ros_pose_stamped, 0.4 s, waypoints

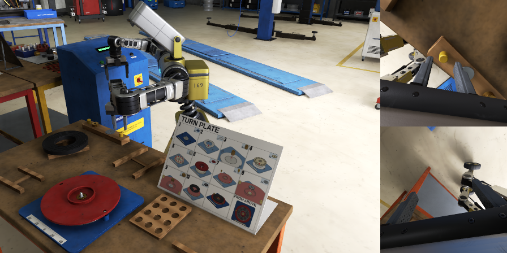R 340 -321 182, 1 0 -100, -97 -26 0, 104. L 322 144 81, 0 0 -100, 97 -26 0, 40. Base. Camera 230 1575 793, -15 -88 -45, -99 17 1
right_pose: {position: {x: 0.3404, y: -0.3215, z: 0.1819}, orientation: {x: -0.794, y: 0.608, z: -0.003, w: 0.000}}
right_gripper: {position: 0.1044}
left_pose: {position: {x: 0.3222, y: 0.1436, z: 0.0813}, orientation: {x: -0.792, y: -0.610, z: -0.001, w: 0.001}}
left_gripper: {position: 0.0403}
base: {forward: 0.0000, left: 0.0000, turn_left: 0.000}

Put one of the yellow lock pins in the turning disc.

left_pose: {position: {x: 0.3221, y: 0.1436, z: 0.0464}, orientation: {x: -0.792, y: -0.610, z: -0.001, w: 0.001}}
